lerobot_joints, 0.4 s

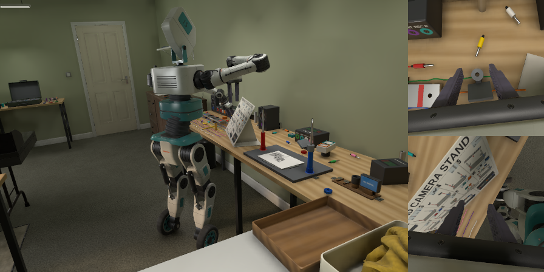R joints 131 69 -111 137 -68 92 -10, 290 -259 277, 0 0 -100, -97 25 0, 52. L joints 83 2 -112 58 -106 45 -136, 641 -40 54, 44 -20 -88, -41 -91 0, 58. Torso joints 382. Base. Camera -1219 -1164 576, 75 59 -29, 60 -80 -7
{"right_j1.pos": 130.5, "right_j2.pos": 69.2, "right_j3.pos": -110.8, "right_j4.pos": 137.2, "right_j5.pos": -67.8, "right_j6.pos": 92.1, "right_j7.pos": -9.9, "right_grip.pos": 40, "left_j1.pos": 82.7, "left_j2.pos": 1.5, "left_j3.pos": -111.9, "left_j4.pos": 57.6, "left_j5.pos": -105.7, "left_j6.pos": 44.6, "left_j7.pos": -135.7, "left_grip.pos": 45, "t1.pos": 382.3, "forward.pos": 0.0, "left.pos": 0.0, "turn_left.pos": 0.0}

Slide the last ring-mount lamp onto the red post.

{"right_j1.pos": 130.5, "right_j2.pos": 69.2, "right_j3.pos": -110.8, "right_j4.pos": 137.2, "right_j5.pos": -67.8, "right_j6.pos": 92.1, "right_j7.pos": -9.9, "right_grip.pos": 40, "left_j1.pos": 77.1, "left_j2.pos": -1.6, "left_j3.pos": -113.3, "left_j4.pos": 50.2, "left_j5.pos": -107.0, "left_j6.pos": 41.1, "left_j7.pos": -136.8, "left_grip.pos": 45, "t1.pos": 382.4, "forward.pos": 0.0, "left.pos": 0.0, "turn_left.pos": 0.0}
